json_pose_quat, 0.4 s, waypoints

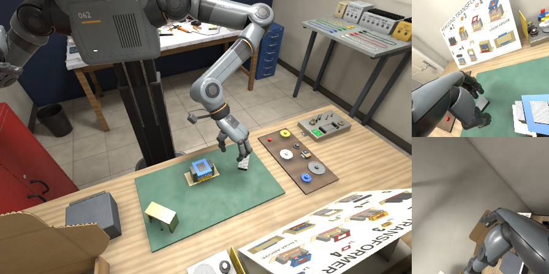R 492 -186 413, 64 75 -13, 73 -66 -19, 96, tips 17 -13 122, 29 106 123, 6 107 125, -18 107 121. L 482 331 84, 0 -2 -100, -68 -73 1, 45, tips 17 -16 123, 26 -78 125, 6 -77 125, -13 -40 66. Base. Camera 934 179 637, -70 10 -71, 18 98 -3
{"right": {"position": [0.492, -0.186, 0.413], "rotation": [0.334, -0.709, -0.246, -0.570], "gripper": 0.096, "thumb": [0.017, -0.013, 0.122], "index": [0.029, 0.106, 0.123], "middle": [0.006, 0.107, 0.125], "ring": [-0.018, 0.107, 0.121]}, "left": {"position": [0.482, 0.331, 0.084], "rotation": [0.007, 0.930, -0.367, 0.005], "gripper": 0.045, "thumb": [0.017, -0.016, 0.123], "index": [0.026, -0.078, 0.125], "middle": [0.006, -0.077, 0.125], "ring": [-0.013, -0.040, 0.066]}, "base": [0.000, 0.000, 0.000]}

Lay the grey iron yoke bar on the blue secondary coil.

{"right": {"position": [0.492, -0.185, 0.413]}, "left": {"position": [0.472, 0.383, 0.065], "rotation": [0.004, 0.975, -0.220, -0.001], "index": [0.027, -0.077, 0.125], "middle": [0.006, -0.078, 0.125]}}
